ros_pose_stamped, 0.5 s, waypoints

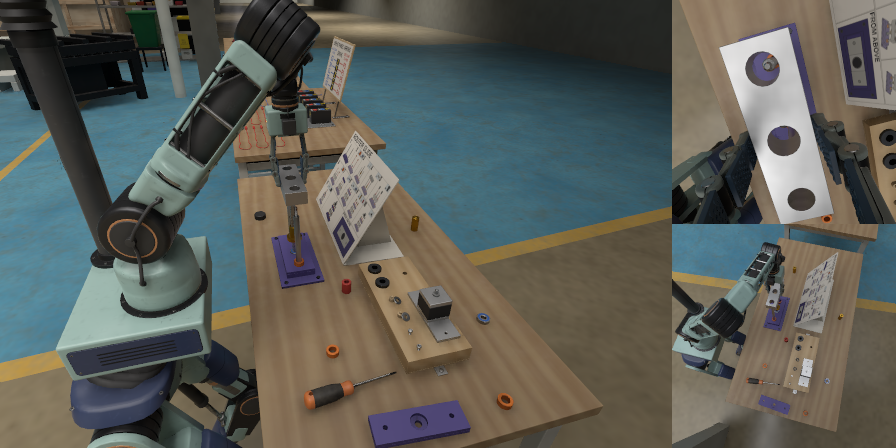R 320 325 274, 1 0 -100, 100 -1 1, 55. Base. Camera 194 -592 699, 22 82 -53, 96 -26 0
pose: {position: {x: 0.3199, y: 0.3252, z: 0.2740}, orientation: {x: 0.711, y: 0.703, z: 0.001, w: 0.004}}
gripper: {position: 0.0553}
base: {forward: 0.0000, left: 0.0000, turn_left: 0.000}

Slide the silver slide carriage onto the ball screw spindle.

pose: {position: {x: 0.3192, y: 0.3255, z: 0.1757}, orientation: {x: 0.711, y: 0.703, z: 0.001, w: 0.005}}
gripper: {position: 0.0433}
base: {forward: 0.0000, left: 0.0001, turn_left: 0.000}
